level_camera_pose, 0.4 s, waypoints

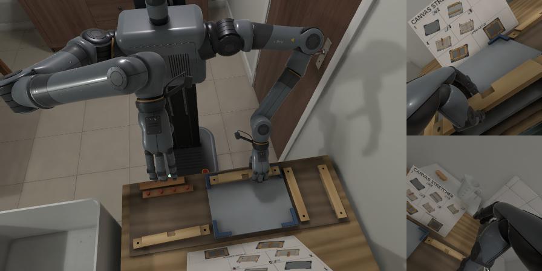R -105 575 293, 0 100 0, 10 0 -99, 96, tips 17 -13 122, 29 106 123, 6 107 125, -18 107 121. L 182 1002 419, -8 100 -2, -14 1 99, 30, tips 17 -22 123, 25 -68 125, 6 -69 124, -15 -69 121. Base. Camera 1065, -2 85 52, 100 3 0
R474644323500600500510500401096t500500500i500500500m500500500r500500500 L545750355492600498486501599030t500500500i500500500m500500500r500500500 B500500500

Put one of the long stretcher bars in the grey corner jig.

L545752355492600498486501599015t505464487i498523492m500511496r500505499
